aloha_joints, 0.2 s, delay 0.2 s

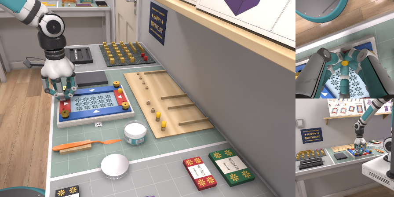R joints -4 -8 139 0 48 5, 381 22 32, 1 0 -100, 100 -3 1, 8, tips 0 -12 145, 11 -4 145, 8 10 145, -7 10 145, -12 -3 145. Torso joints 505. Base. Camera 230 -668 462, 51 66 -55, 81 -58 6
[-0.064, -0.137, 2.430, 0.003, 0.839, 0.093, 0.05, 0.000, -0.012, 0.145, 0.011, -0.004, 0.145, 0.008, 0.010, 0.145, -0.007, 0.010, 0.145, -0.012, -0.003, 0.145, 0.505, 0.000, 0.000, 0.000]

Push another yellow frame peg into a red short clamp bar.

[-0.064, -0.145, 2.429, 0.003, 0.852, 0.093, 0.22, 0.000, 0.018, 0.120, -0.028, 0.009, 0.105, -0.017, -0.024, 0.105, 0.017, -0.023, 0.105, 0.028, 0.009, 0.105, 0.504, 0.000, 0.000, 0.000]
